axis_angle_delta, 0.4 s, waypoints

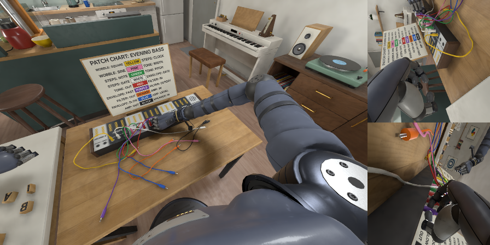R 591 -43 67, 78 51 -37, -54 84 1, 0, tips 18 36 106, 19 56 108, 7 45 63, -10 43 56, -22 42 51. L 503 440 177, 70 12 -70, -18 98 -1, 10, tips 17 -29 107, 17 -65 107, 6 -43 74, -10 -40 66, -21 -40 59. Base. Camera 117 -28 605, 58 -24 -78, -38 -93 0

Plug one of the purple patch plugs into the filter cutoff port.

right position: 0.0 -0.4 -1.1; rotation: -0.93 -0.31 -0.21 0.6; thumb: 0.3 1.6 -0.9; index: 0.4 -1.8 -1.2; middle: 0.0 0.0 0.0; ring: 0.0 0.1 0.0; little: 0.0 0.0 0.0
left position: 0.2 -0.1 -0.1; rotation: 0.04 1.00 0.04 0.1; gripper: 1.1; thumb: 0.0 0.0 0.0; index: 0.0 0.0 0.0; middle: 0.0 0.0 0.0; ring: 0.0 0.0 0.0; little: 0.0 0.0 -0.1
base: 0.0 0.0 0.0
